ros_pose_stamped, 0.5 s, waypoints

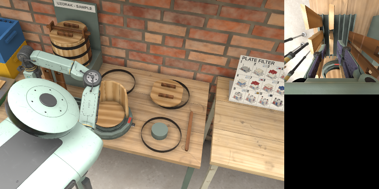R 402 497 234, 0 0 -100, 93 36 0, 33. Base. Camera -174 -586 1423, 56 36 -75, 57 -82 3
pose: {position: {x: 0.4023, y: 0.4973, z: 0.2342}, orientation: {x: -0.567, y: -0.824, z: -0.001, w: 0.003}}
gripper: {position: 0.0325}
base: {forward: 0.0000, left: 0.0000, turn_left: 0.000}

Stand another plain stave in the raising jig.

pose: {position: {x: 0.4022, y: 0.4977, z: 0.1421}, orientation: {x: -0.569, y: -0.823, z: 0.000, w: 0.000}}
